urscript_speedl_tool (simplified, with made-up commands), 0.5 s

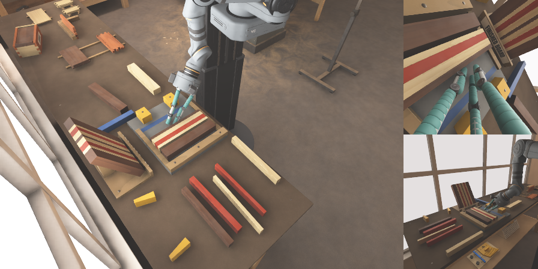R -128 822 728, -41 72 -57, -43 -70 -58, 21. Base. Camera 863, 0 78 62, 100 0 0

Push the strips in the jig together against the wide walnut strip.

speedl(in_tool([0.042, 0.012, 0.005, 0.00, 0.00, 0.00]), a=5)
rq_move(213)
set_base([0.000, 0.000, 0.000])
